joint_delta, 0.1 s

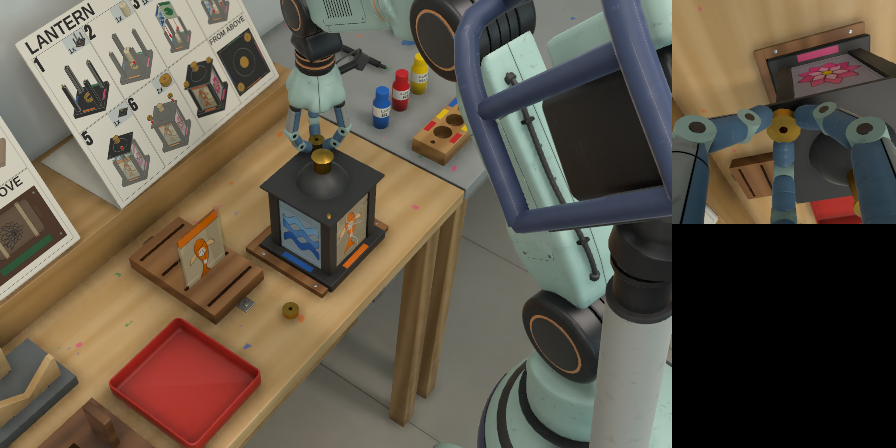R joints 35 24 91 7 58 -156, 420 -294 169, 0 0 -100, -47 88 0, 20, tips 0 -18 146, 15 9 146, -16 9 146. Torso joints 235. Base. Camera 59 656 1099, 22 -63 -74, -94 -33 0

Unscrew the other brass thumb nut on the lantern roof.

R499497503497495365485t500514493i481488489m520490489 B500500500
